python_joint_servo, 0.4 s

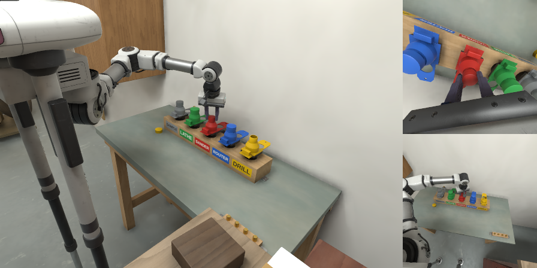R joints -33 102 89 108 92 89 78, 731 -151 164, 21 10 -97, -45 89 -1, 32. Torso joints 639. Base. Camera -78 -742 640, 68 54 -49, 64 -77 3
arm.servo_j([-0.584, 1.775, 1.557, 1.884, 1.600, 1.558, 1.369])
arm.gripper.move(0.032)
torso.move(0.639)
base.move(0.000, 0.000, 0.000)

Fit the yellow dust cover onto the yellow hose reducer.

arm.gripper.move(0.047)
